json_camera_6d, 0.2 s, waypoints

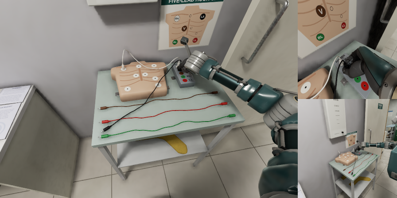R 175 -178 756, -43 11 90, 78 -45 43, 8, tips 15 30 124, 15 63 126, 7 43 73, -10 41 65, -22 39 59. Base. Head -10 50. Camera 529, 0 -64 -77
{"arm": {"position": [0.175, -0.178, 0.756], "rotation": [-0.448, -0.888, -0.103, 0.784, -0.446, 0.432], "gripper": 0.008, "thumb": [0.015, 0.030, 0.124], "index": [0.015, 0.063, 0.126], "middle": [0.007, 0.043, 0.073], "ring": [-0.010, 0.041, 0.065], "little": [-0.022, 0.039, 0.059]}, "base": [0.000, 0.000, 0.000], "head": [-0.173, 0.872]}

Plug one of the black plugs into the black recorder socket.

{"arm": {"position": [0.174, -0.179, 0.755], "rotation": [-0.448, -0.888, -0.103, 0.784, -0.446, 0.432], "gripper": 0.008, "thumb": [0.016, 0.030, 0.124], "index": [0.015, 0.064, 0.125], "middle": [0.007, 0.044, 0.073], "ring": [-0.010, 0.040, 0.066], "little": [-0.021, 0.039, 0.059]}, "base": [0.000, 0.000, 0.000], "head": [-0.173, 0.872]}
